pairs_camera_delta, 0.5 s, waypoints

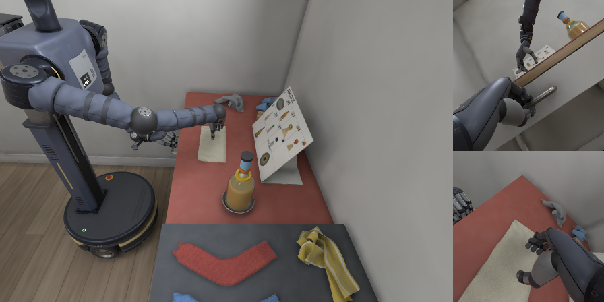R -67 -90 1172, -9 72 69, -1 -69 73, 50, tips 15 14 124, 21 79 125, 4 79 125, -12 79 122, -28 81 109. L -287 -34 1299, 79 51 33, -59 53 60, 0, tips 16 -41 123, 22 -53 125, 4 -46 124, -12 -47 121, -27 -53 109. Base. Camera 1572, 8 -72 -69

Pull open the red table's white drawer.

R: position x=-1 y=+0 z=+0 rotation rx=+0.0 ry=+0.0 rz=-0.1 grip=-1 thumb thumb_x=+0 thumb_y=+0 thumb_z=+0 index index_x=+0 index_y=+0 index_z=+0 ring ring_x=+0 ring_y=+0 ring_z=+0 little little_x=+0 little_y=+0 little_z=+0 | L: position x=-28 y=-3 z=-6 rotation rx=-0.2 ry=+0.1 rz=-0.3 thumb thumb_x=+4 thumb_y=-29 thumb_z=-15 index index_x=-2 index_y=+20 index_z=-10 middle middle_x=+1 middle_y=+6 middle_z=-3 ring ring_x=+1 ring_y=+2 ring_z=-1 little little_x=+1 little_y=+3 little_z=-1 | base forward=+0 left=+0 turn_left=+0.0
